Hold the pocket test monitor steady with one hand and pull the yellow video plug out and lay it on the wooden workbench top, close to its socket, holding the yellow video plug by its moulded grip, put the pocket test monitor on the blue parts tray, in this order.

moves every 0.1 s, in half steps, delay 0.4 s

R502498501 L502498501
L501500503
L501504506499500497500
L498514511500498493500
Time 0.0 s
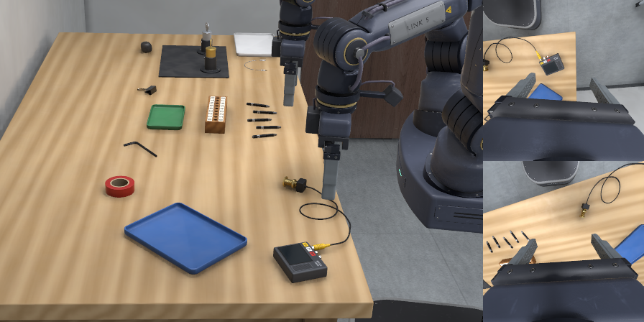C526 R534649632500600500488500401110e596568675 L544643525500600500488500401110e612563558

L495524516500496486500
L494534520499496480500e459520478
L494544524499494476500e454528468
R503498502 L495552526499492476500e449534462
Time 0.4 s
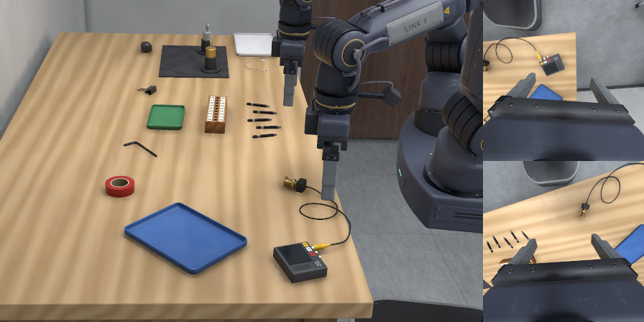C526 R534649632500600500488500401110e596568675 L544644525502600500488500401110e611563558

L493558529500490474500e444542458
L495562530499488473500e442552450
L497564529499486473500e445562445
L500560526498484477500e452568442
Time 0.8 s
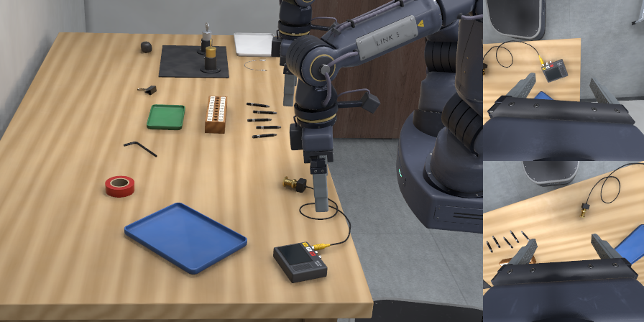C526 R534649632500600500488500401110e596568675 L542652529517599501492502400110e604567554

L501558524499484480500e461576439
L499552521499482483500e471580438
L499546516500480486500e479582441
L502540511499478490500e487582444
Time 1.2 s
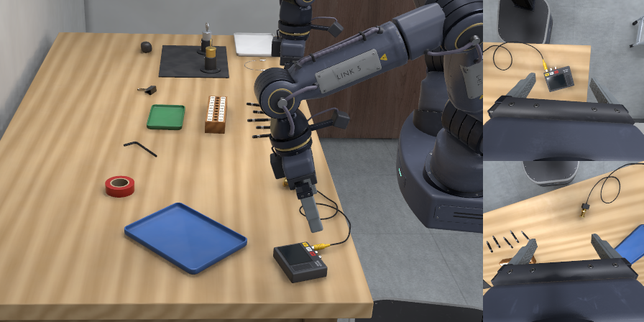C526 R534649632500600500488500401110e596568675 L540666535535594503502502400110e592577544

L503534507500478493500e498578448
L502526504501478496500e500570457
L502520501501480496500e504562464
L504514498499484497500e506550473
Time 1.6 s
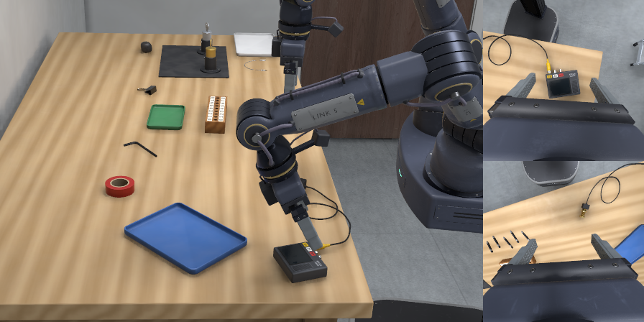C526 R534649632500600500488500401110e596568675 L540677539545589508516501401110e586593531

L504510498499488497500e505536482
L503504499500492500500e502520489
hold
L502498501500500500500
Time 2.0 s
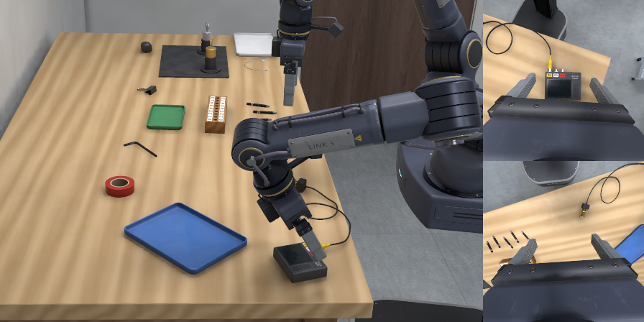C526 R534649632500600500488500401110e596568675 L540682539547587516531500405110e587608522

hold
hold
hold
hold
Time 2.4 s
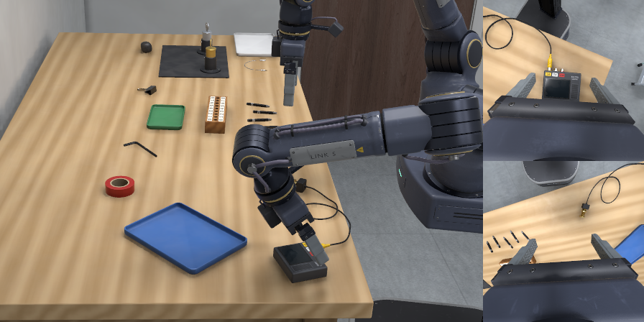C526 R534649632500600500488500401110e596568675 L540683538547587518535500406110e588613519

L503498502
L505496503
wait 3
R505510477499496504460
R511520450498490511460
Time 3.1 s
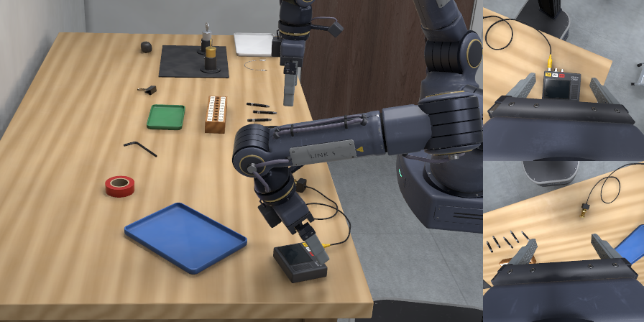C526 R534649632500600500488500401110e596568675 L540683539547587518535500406110e588613519

R516530424497486515460
R516536413498484518460
R519542402500482519460
R519542398499482521460
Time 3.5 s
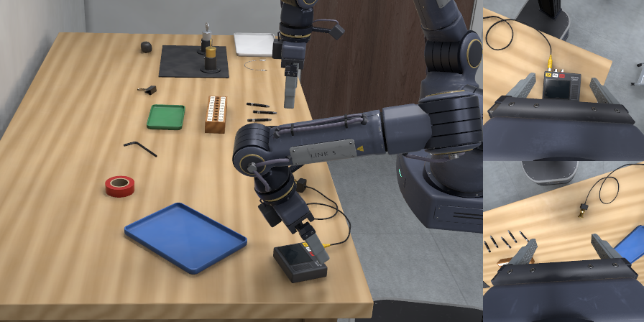C526 R534650629498600500490500400110e596568674 L540683539547587518535500406110e588612519

R520540396497482519469
R520540396497482519500
R520542393497482519500
R520540396497482519500
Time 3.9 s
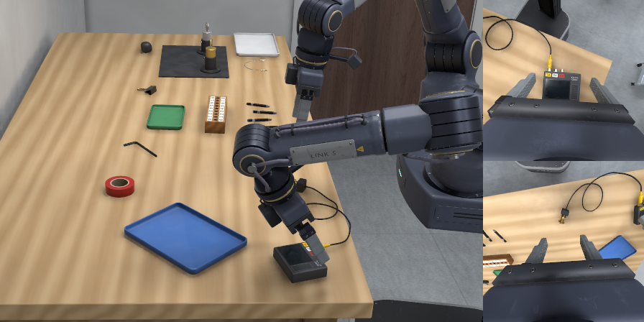C526 R537657613488599498500498400066e597570665 L540683539547587518535500406110e588612519

R519540395496482521500
R518540399496482521500
R516540403497482519500
R514538409499484516500
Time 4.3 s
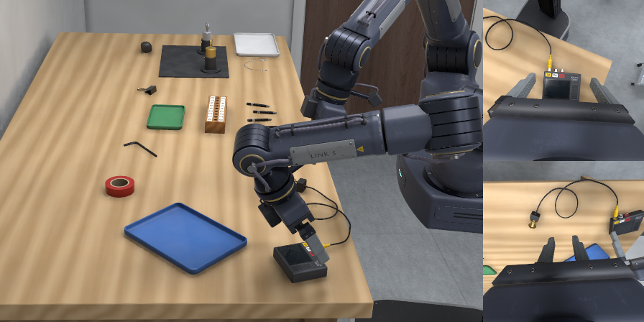C526 R542667588473596493515497401035e600575650 L540683539547587518535500406110e588612519

R509536420498488513500
R504536431498490511500
R501530448497494508500
R500526460498496506500
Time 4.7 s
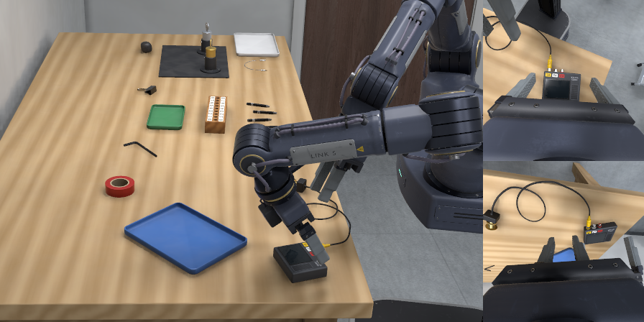C526 R546676567462591487528499404035e605585635 L540683539547587518535500406110e588612519

R500512478
R502504494
hold
hold
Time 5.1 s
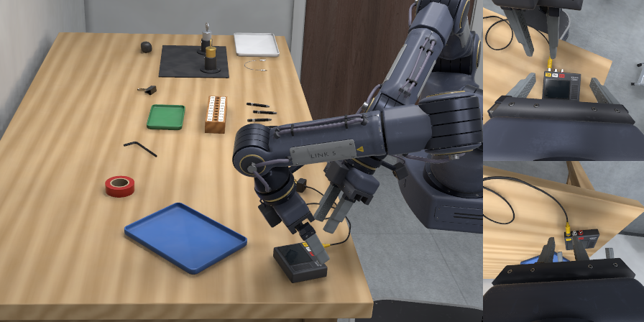C526 R547684553457589484534500406035e607596625 L540683539547587518535500406110e588612519

hold
hold
hold
R503496502
hold
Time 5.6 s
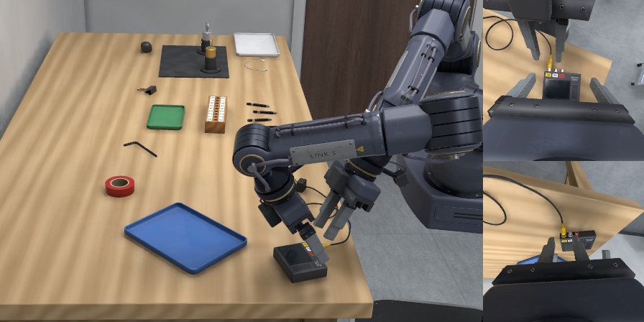C526 R547685551456588484535500406035e607599623 L540683539547587518535500406110e588612519

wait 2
R499512502500498500500 L502516504
R496528499 L504534505
R496532499 L504538505
R498528499 L505532503
R500520500 L505526503
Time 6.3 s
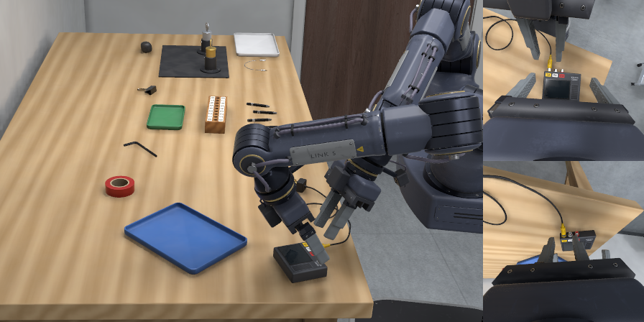C526 R547685551456588484535500406035e607598623 L540683539547587518535500406110e588612519

R499516502 L506518502e502516494
L503510502
hold
hold
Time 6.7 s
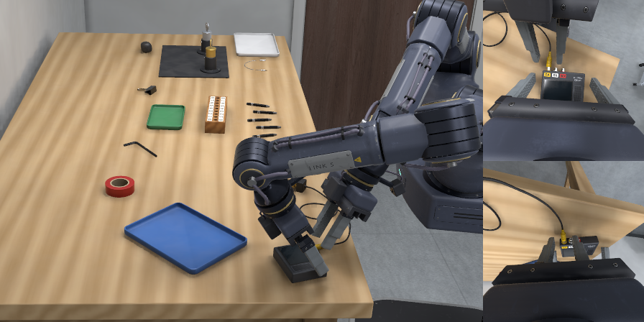C526 R546691550456588483535500406035e606602621 L541690539547586518535500406110e587616518

hold
R502500501500500500466 L502498501499500502468
hold
R503498502
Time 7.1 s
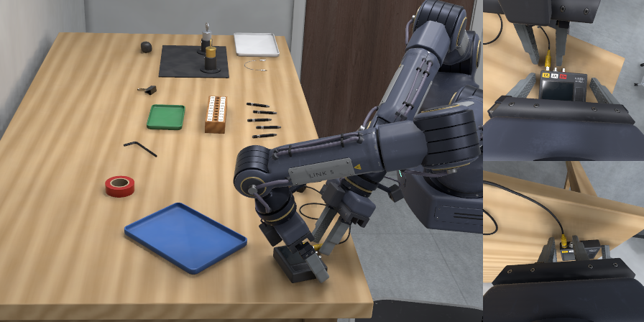C526 R546693550456588483535500406035e606603621 L541693539547586518535500406110e587618518

hold
hold
R502498501
hold
hold
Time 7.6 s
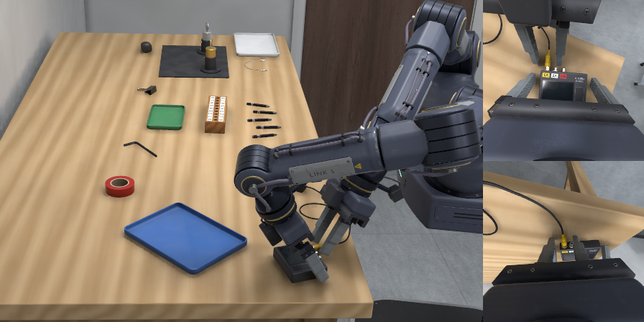C526 R546693550456588483535500406035e606604620 L541693539546587517535500406110e587617518

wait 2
R505498503
R511498505500502500500
R517498507501502498500
R522498507
R525500509 L498498499
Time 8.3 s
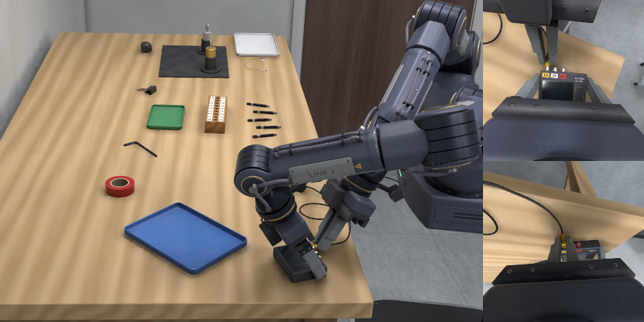C526 R546693550456588483535500406009e606604620 L541693539546587517535500406090e587617518

R528500511
R527498510501498498500
R521498511500496500500
R517500511500490500500
